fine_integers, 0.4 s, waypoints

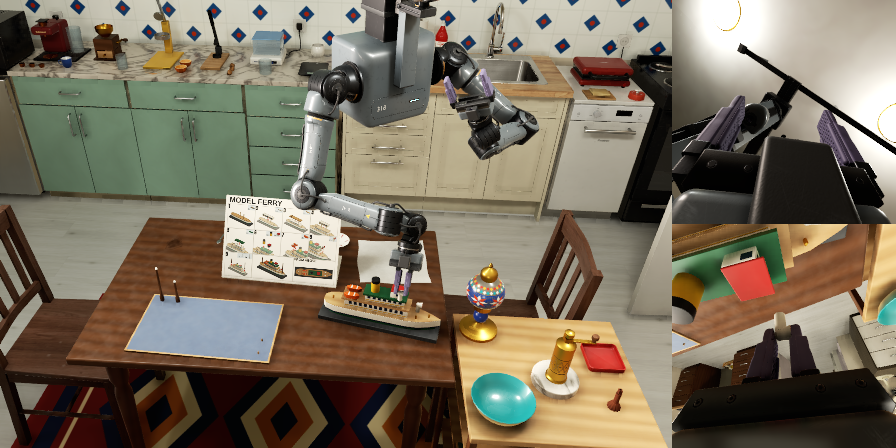R 480 -248 195, 32 -36 -88, 77 64 1, 19. L 384 -10 794, -12 -45 89, 78 50 36, 94. Base. Camera 1539 -1163 1379, -70 44 -56, 53 85 1
48010,-24842,19534,11384,24152,-2743,1877,38399,-996,79386,4918,987,-9213,9400,0,0,0

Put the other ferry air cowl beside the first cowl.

49429,-19204,16176,11367,24166,-2705,12,38399,-994,79384,4962,999,-9243,9400,-34,-53,-1
